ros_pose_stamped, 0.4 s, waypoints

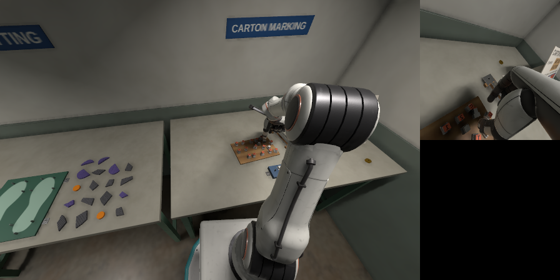R 638 -229 90, -1 1 -100, 68 -74 -2, 27, tips 22 32 177, 22 100 178, 9 62 105, -14 57 94, -30 56 85. Base. Camera 20 152 729, 67 -3 -74, -5 -100 0
pose: {position: {x: 0.6382, y: -0.2291, z: 0.0896}, orientation: {x: -0.932, y: -0.363, z: 0.004, w: 0.009}}
gripper: {position: 0.0270}
thumb: {thumb_x: 0.0216, thumb_y: 0.0324, thumb_z: 0.1766}
index: {index_x: 0.0215, index_y: 0.0999, index_z: 0.1783}
middle: {middle_x: 0.0091, middle_y: 0.0616, middle_z: 0.1053}
ring: {ring_x: -0.0142, ring_y: 0.0569, ring_z: 0.0940}
little: {little_x: -0.0304, little_y: 0.0555, little_z: 0.0847}
base: {forward: 0.0000, left: 0.0000, turn_left: 0.000}

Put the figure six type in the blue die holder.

pose: {position: {x: 0.6441, y: -0.2293, z: 0.0822}, orientation: {x: -0.817, y: -0.577, z: 0.000, w: 0.014}}
gripper: {position: 0.0271}
thumb: {thumb_x: 0.0216, thumb_y: 0.0323, thumb_z: 0.1766}
index: {index_x: 0.0220, index_y: 0.1003, index_z: 0.1780}
middle: {middle_x: 0.0090, middle_y: 0.0616, middle_z: 0.1047}
ring: {ring_x: -0.0143, ring_y: 0.0570, ring_z: 0.0933}
little: {little_x: -0.0296, little_y: 0.0556, little_z: 0.0843}
